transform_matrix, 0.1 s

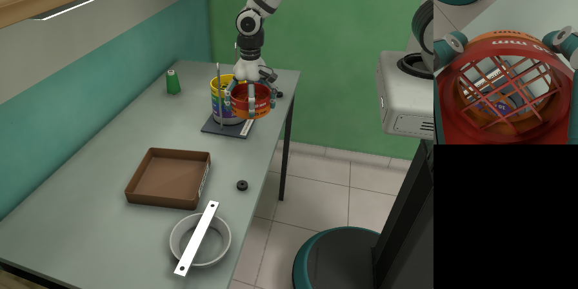R 519 25 167, 0 0 -100, 100 -3 0, 121, tips 0 -71 147, 66 -22 146, 41 54 147, -40 55 147, -65 -22 147. Camera 317 869 671, 29 -74 -61, -95 -32 -6
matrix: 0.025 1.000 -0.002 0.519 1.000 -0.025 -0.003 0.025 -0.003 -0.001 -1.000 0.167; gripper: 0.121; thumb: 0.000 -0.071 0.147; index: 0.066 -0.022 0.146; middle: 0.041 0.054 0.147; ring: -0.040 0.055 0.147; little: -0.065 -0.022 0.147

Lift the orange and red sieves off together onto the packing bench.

matrix: 0.025 1.000 -0.001 0.516 1.000 -0.025 0.001 0.053 0.001 -0.001 -1.000 0.127; gripper: 0.106; thumb: 0.000 -0.043 0.146; index: 0.022 -0.010 0.139; middle: 0.016 0.019 0.140; ring: -0.015 0.021 0.140; little: -0.022 -0.007 0.139
